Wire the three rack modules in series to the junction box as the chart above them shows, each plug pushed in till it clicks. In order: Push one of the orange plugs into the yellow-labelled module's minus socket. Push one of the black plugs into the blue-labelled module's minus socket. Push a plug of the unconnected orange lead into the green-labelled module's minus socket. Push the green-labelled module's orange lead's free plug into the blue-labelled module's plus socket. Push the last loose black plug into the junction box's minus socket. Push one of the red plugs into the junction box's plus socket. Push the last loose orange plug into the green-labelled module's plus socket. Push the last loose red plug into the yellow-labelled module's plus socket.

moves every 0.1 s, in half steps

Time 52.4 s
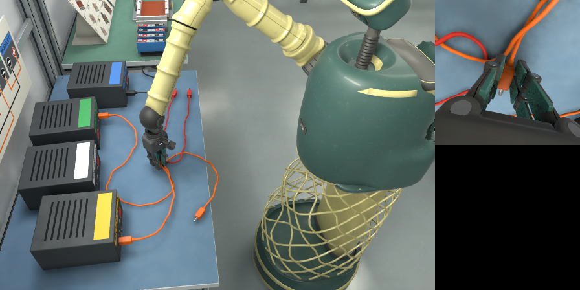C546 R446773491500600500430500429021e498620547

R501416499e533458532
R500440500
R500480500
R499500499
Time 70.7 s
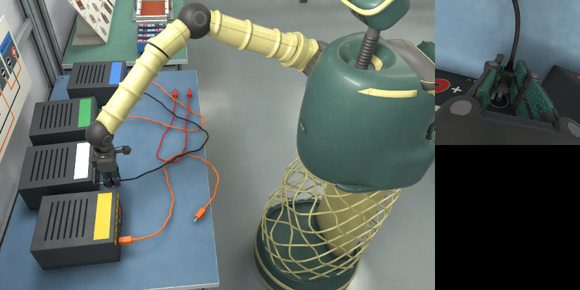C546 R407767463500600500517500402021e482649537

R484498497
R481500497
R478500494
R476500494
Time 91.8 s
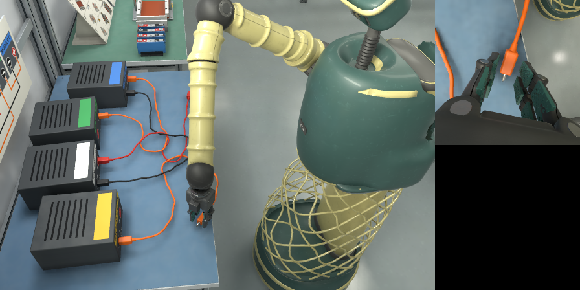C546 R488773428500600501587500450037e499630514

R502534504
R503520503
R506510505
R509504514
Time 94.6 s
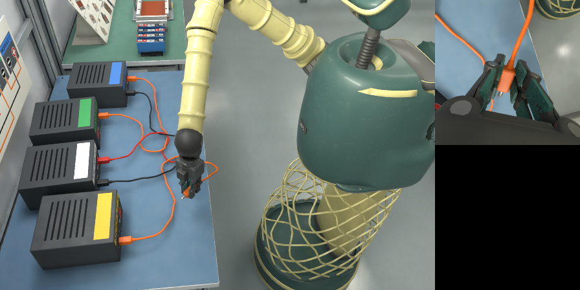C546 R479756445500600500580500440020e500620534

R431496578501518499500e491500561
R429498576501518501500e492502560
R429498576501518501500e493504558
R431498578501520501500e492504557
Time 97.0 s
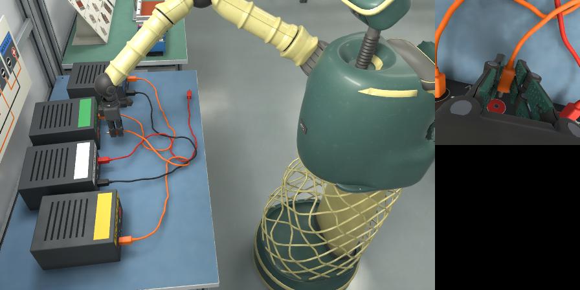C546 R400767528500600500518500402021e486644581

hold
hold
R484500497
R470500495500498500500
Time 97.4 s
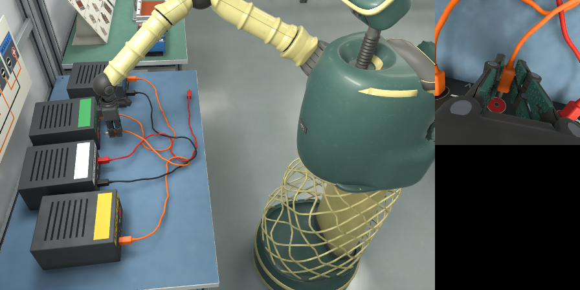C546 R399767528500600500517500402021e486645580

R471502496
R479500497
R484498497
R486498495
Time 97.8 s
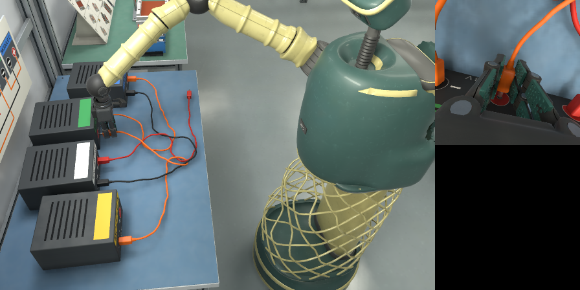C546 R393768527500600500518500402021e484648578

R480498496
R477500496e491520495
R474502493
R477502493
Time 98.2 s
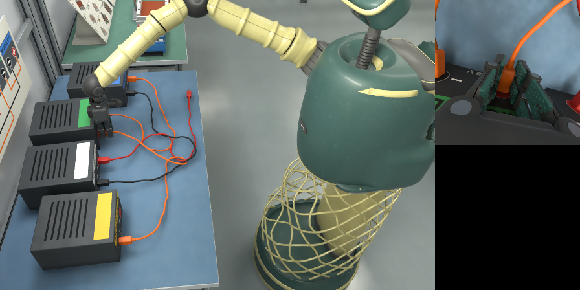C546 R390767527500600500518500402021e482652576

R480502496499498501500
R487502497
R487502497
hold
R488502495
R496502496
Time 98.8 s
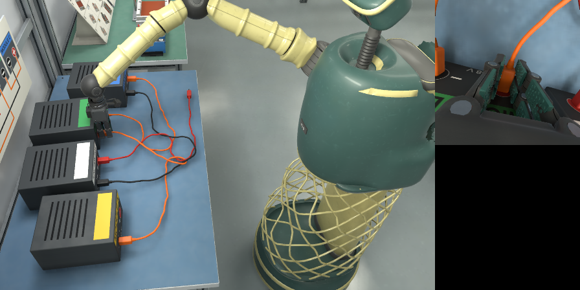C546 R389767526501600500518500402020e482653576

R503500500
R504500498
R504500498
R503500500
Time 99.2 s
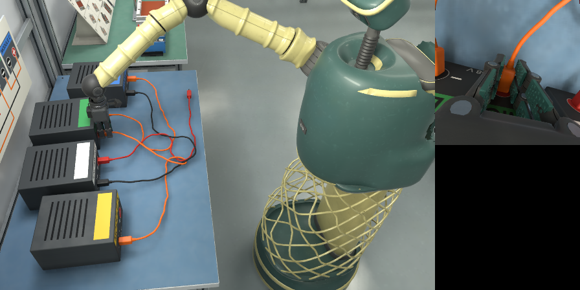C546 R389768527500600500518500402020e482651576

hold
R503500500500500500522
hold
hold
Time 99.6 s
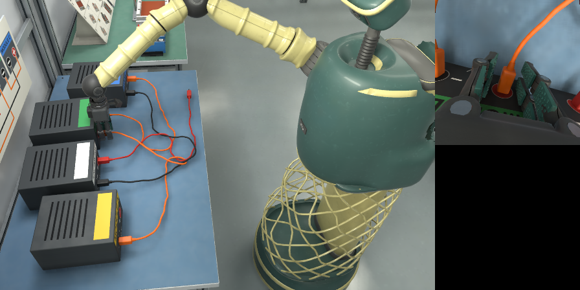C546 R390768527500600500518500402043e482651577

R501498499
hold
hold
R505476497
R513454501
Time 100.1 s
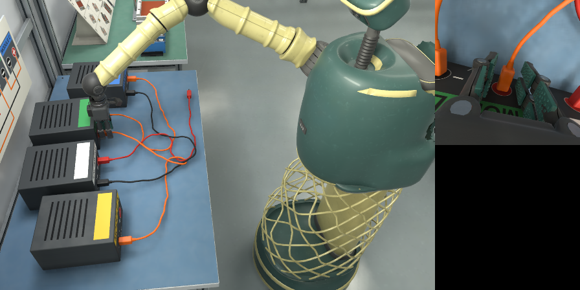C546 R390766527500600500518500402043e483650577

R534442516500504500500
R554446532501510499506e538444547
R561466546501520499500e540448552
R560488556500532500500e540450546
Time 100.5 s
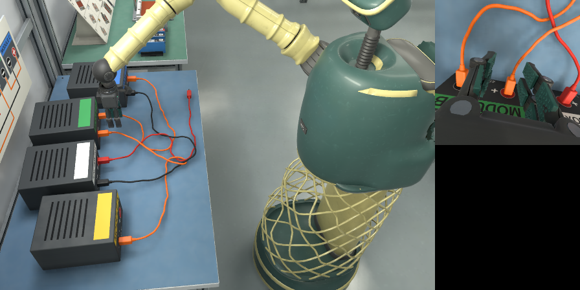C546 R402755534499600500507500400049e491638585

R560498559499538499500
R559498557500538497500
R560498559501538499500
R560500559501538499500
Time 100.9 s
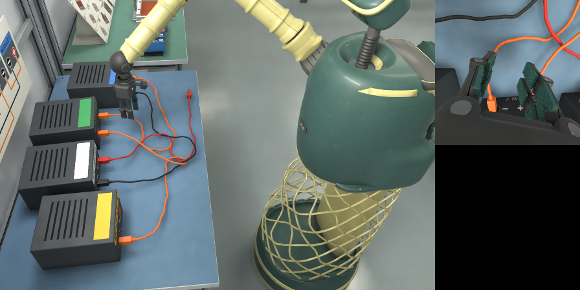C546 R415755547499600500478500403049e499628593

R559500560500538497500e540466536
R559498560499536499500e542468534
R559500557500536500500e543466527
R558498555501538499500e541466520
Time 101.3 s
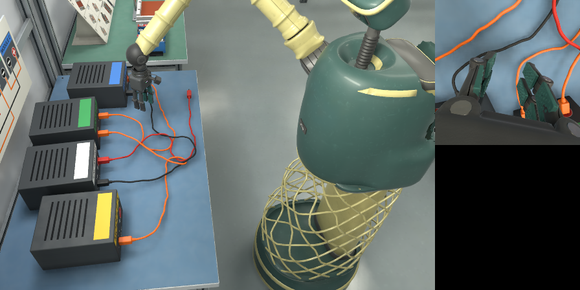C546 R426755559499600499455499411049e509620601

R559498557501538499500e539466519
R559498557501536499500e541466517
R559500557501536499500e541468515
R559500557501538499500
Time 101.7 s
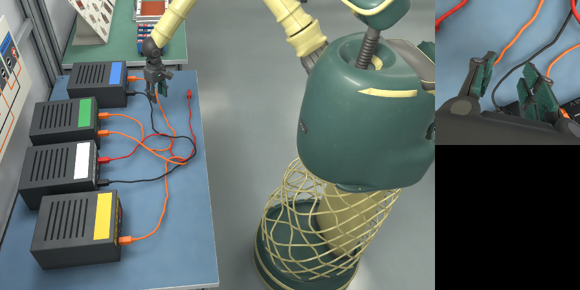C546 R440755573499600500428499430049e518613605

R559500557501538499500
R559498557501536499500
R559498557500536497500e539474513
R559500557500538500500e539476513
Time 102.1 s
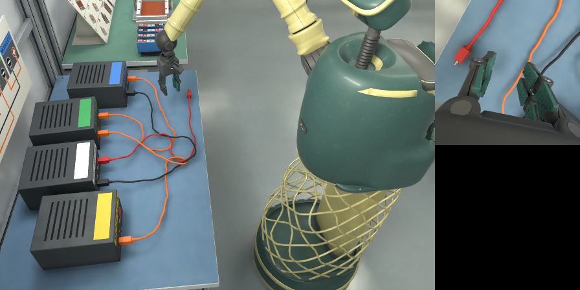C546 R453755586500600499412500453049e527606607

R559504557500538500500
R557504556501538499500
R557510556501538499500
R555516552501536499500
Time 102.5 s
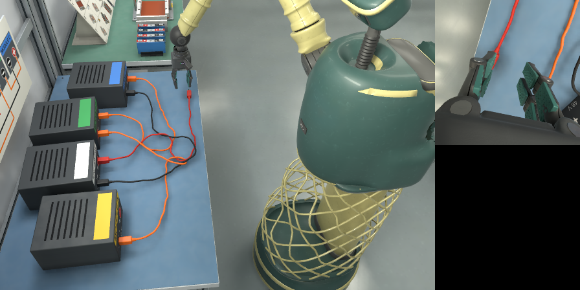C546 R466757599500600500402499481049e535601609

R544518544501528499500e512496505
R530516529501520499500
R515510516500510500500
hold
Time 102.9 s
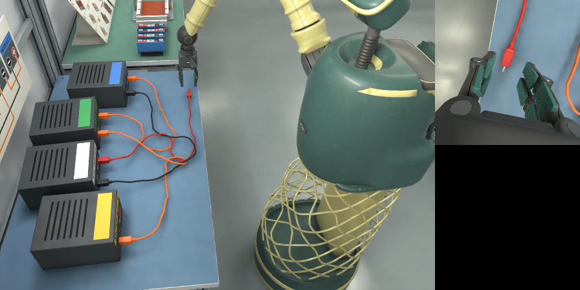C546 R471760605500600499400500493049e537601610

hold
R501498499501500499500
hold
R500506494500500500492
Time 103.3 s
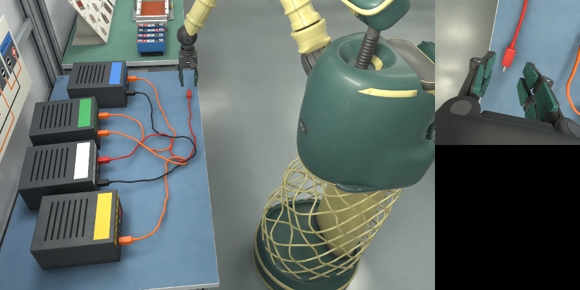C546 R472760605500600500400500494049e536601610

R500540482500502500500
R503574470500506500491
R502572477
R500550492
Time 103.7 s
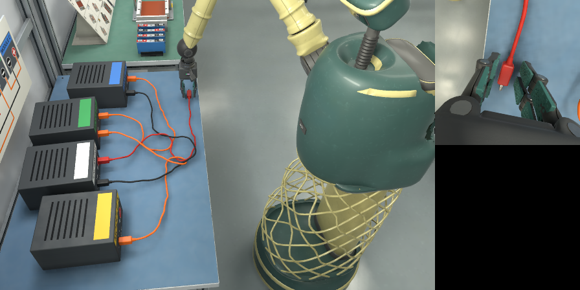C546 R472773600501600500400501496036e525606604

R503528500e477520501
R503516500e487512502
R500508497e494506500
Re499502501
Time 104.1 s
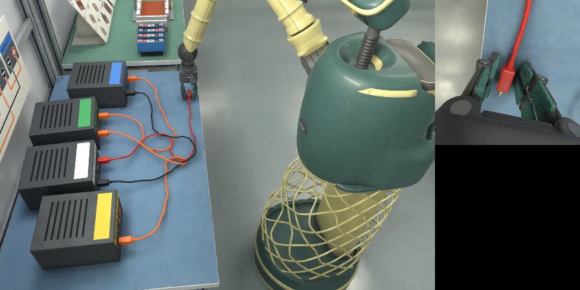C546 R472777600500600500400500496036e522609604

hold
hold
R500500500500500500464
R500500500
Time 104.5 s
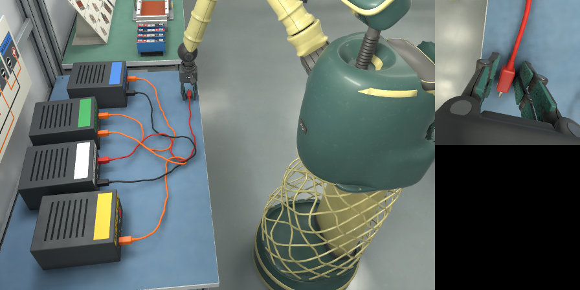C546 R472777600500600500400500496032e522609605

hold
hold
R501496499
R501482499
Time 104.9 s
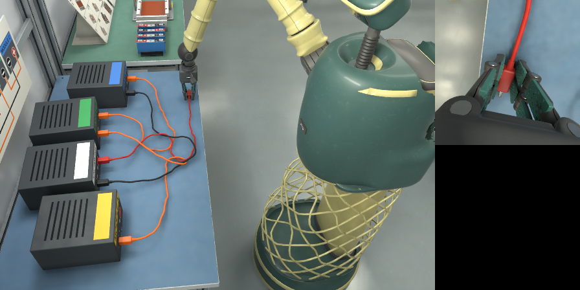C546 R472777600500600500400500496020e522609605

R501462499
R501432499e551460506
R500414500e566454508
R500440500e544470505
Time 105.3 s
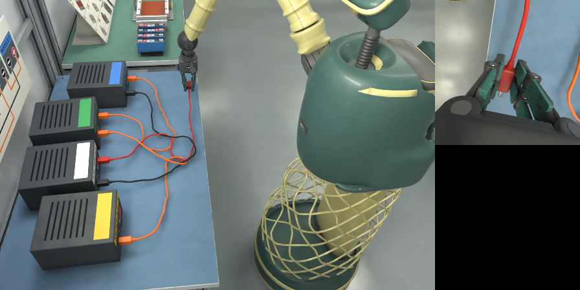C546 R472762600499600500400499496020e532601605

Re514492502
hold
hold
hold
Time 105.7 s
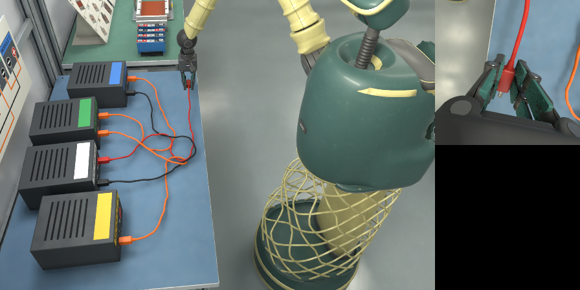C546 R472762600500600500400500496020e534600606

R499484480501494501500
R493474456500486500500
R487470427501480499500e503486473
R485472406501474499500
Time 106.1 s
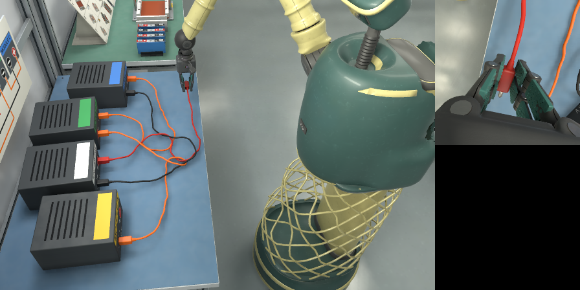C546 R470757592500600500401500487020e535598602

R484482395500472500500
R482492393497472500500e476500460
R481498395497470500500e471506463
R481500392499470499500e468508461
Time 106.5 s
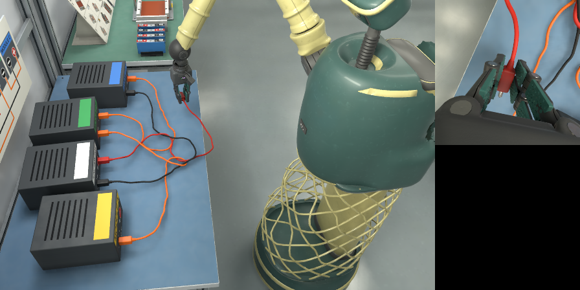C546 R466755566500600501407501463020e529597590

R481500389500472500500e468510455
R481500389499472501500
R481500392497472500500
R481500395497472500500
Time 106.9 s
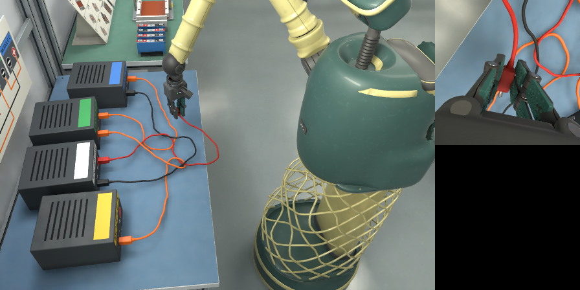C546 R462755545500600501416501446020e522599578

R480500394497470500500e469516456
R481500392499472501500e468518458
R482500393500472500500
R481500392499472499500
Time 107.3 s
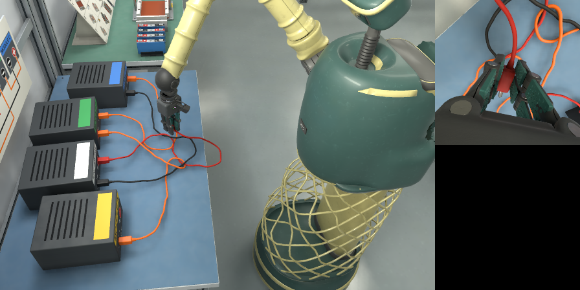C546 R457755518501600501432501427020e515602567

R481500392497472500500e469524454
R481500392499470501500e470526455
R481500395499472501500
R481500395497472500500
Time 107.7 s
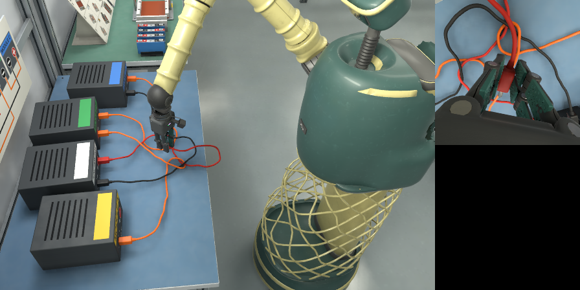C546 R453755498500600501447501415020e509608555

R481500392497472500500
R481500392500472500500e470534447
R482500393500472500500e470538449
R482500393499472501500e474538448
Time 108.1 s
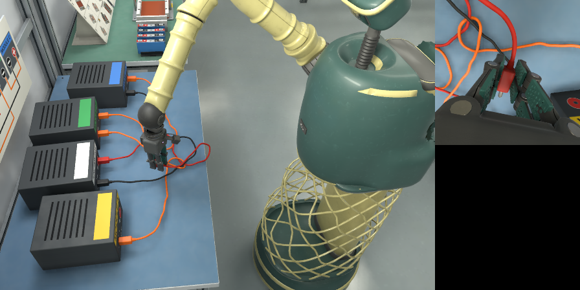C546 R449755471501600501470501405021e502615543

R482500393499470501500
R481502395499470501500
R482506393497472500500
R481514395497472500500e475554441
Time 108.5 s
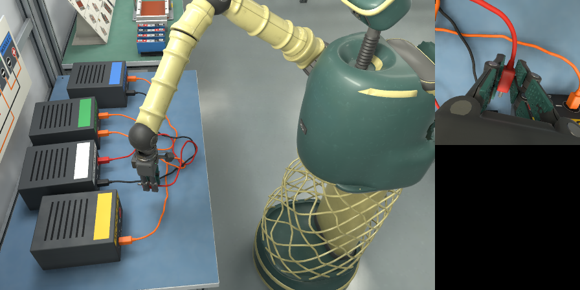C546 R445755450501600501489501401021e498625530

R479534403499472501500e471566439
R477552418499474501500e471574442
R474556448499478501500e475566462
R476546479499484501500
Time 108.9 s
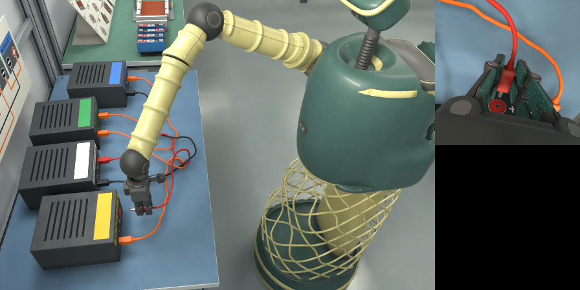C546 R439766432501600501510501401021e492640518

R484524497499492501500
hold
hold
hold
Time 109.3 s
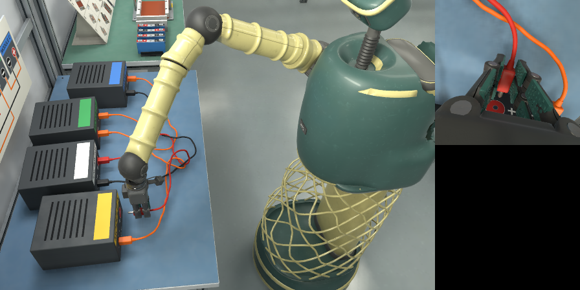C546 R438768432500600500513501401021e490643517

R487496499
R474494499
R474496499
R479498500
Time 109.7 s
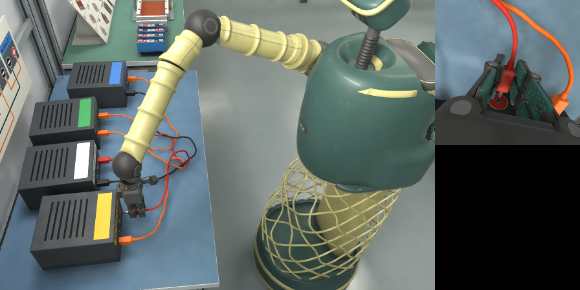C546 R434767432500600501513501401021e489645517

R482498500
R483500498
R483500495
R479500497
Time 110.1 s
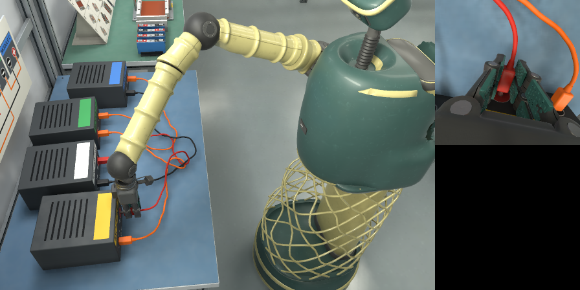C546 R430767431500600501513501401021e489647516

R474502499
R474502499
R479502500
hold
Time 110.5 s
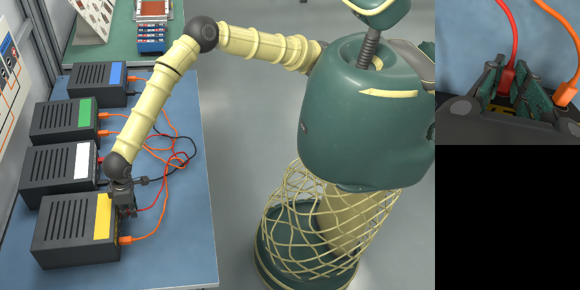C546 R427767431501600501513501401021e488650515

hold
R497502500e498500509
R504502501e499494510
R506502502e502492504
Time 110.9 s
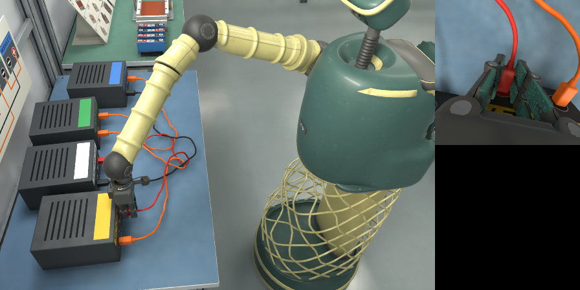C546 R427767431500600500513500401020e487649516

R506500500
R506500500
hold
R506500500500500500522
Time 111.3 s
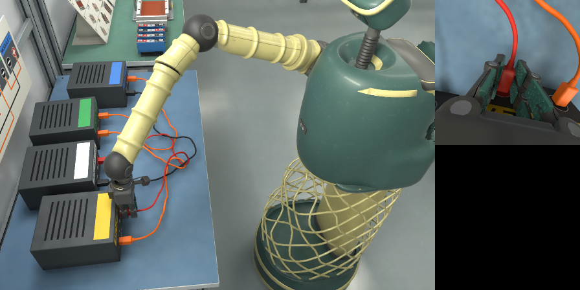C546 R427767431499600500513500401020e488649516

hold
hold
hold
hold
hold
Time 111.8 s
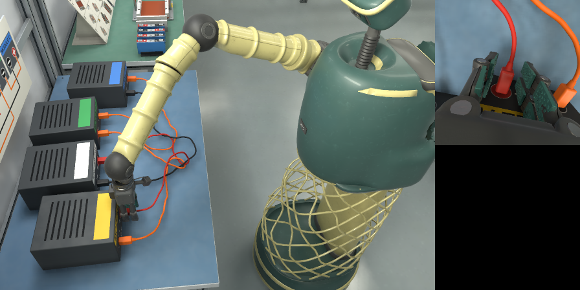C546 R428767431500600500513500401043e488649516

hold
R504478501
R509454502
R526428504
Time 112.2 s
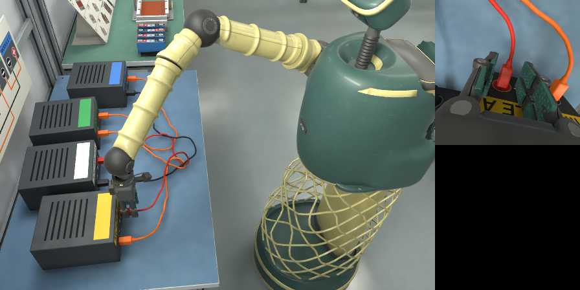C546 R429762431499600500512500401043e489645517

R543414506500500500520e526434525
R554410505
R564418506500500497537
R570422509
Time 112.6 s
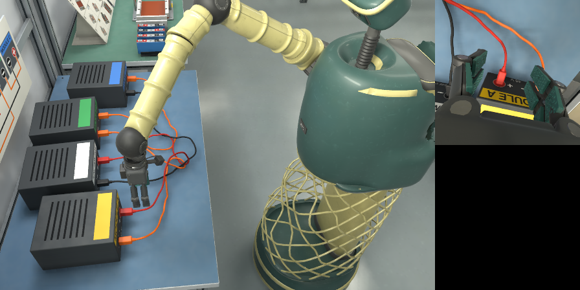C546 R442742433500600500512500401083e496629523

R568424507501500499525e540434527
R557438505
R541456505
R520478502
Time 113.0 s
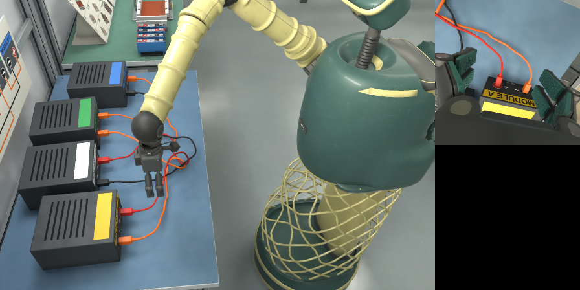C546 R453730434499600500512500401100e504617527

hold
R500500500
hold
hold
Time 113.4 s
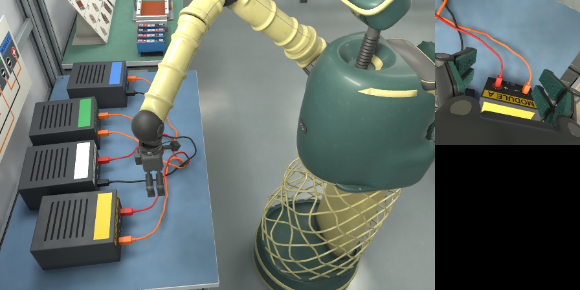C546 R453730434500600500512500401100e504617527

hold
hold
hold
hold
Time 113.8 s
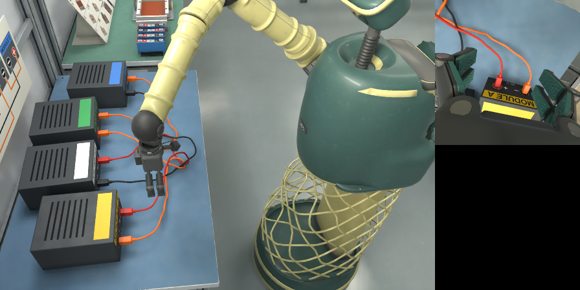C546 R453730434500600500512500401100e504617528

hold
hold
hold
